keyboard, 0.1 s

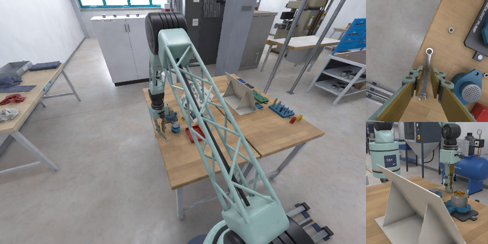R -176 811 810, 0 100 0, 80 0 59, 23. Camera 858, 0 66 75, 100 0 0

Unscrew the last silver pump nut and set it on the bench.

> d1 r21 w7 q2
